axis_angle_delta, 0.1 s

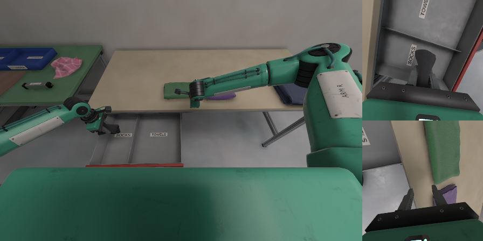R 621 -70 870, 49 0 -87, 87 1 49, 49. L 450 413 823, 2 -12 -99, -99 -14 -1, 23. Base. Head 0 57. Camera 124 2 1427, 54 0 -84, 0 -100 0

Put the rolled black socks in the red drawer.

right position: 0.0 0.0 0.0
left position: -1.7 0.6 -2.2; rotation: 0.13 0.08 -0.99 7.1; gripper: 2.2
head: 0.1 0.0
